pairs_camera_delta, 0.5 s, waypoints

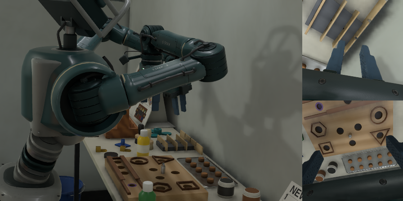R -5 7 1493, -5 98 21, -29 -21 93, 110. L 114 38 1892, 13 92 37, 74 -33 58, 27. Base. Camera 574, 5 -98 -21

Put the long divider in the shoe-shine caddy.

R: position x=+0 y=+0 z=+0 rotation rx=+0.0 ry=+0.0 rz=+0.1 | L: position x=+48 y=+80 z=+16 rotation rx=+1.2 ry=+25.4 rz=+0.2
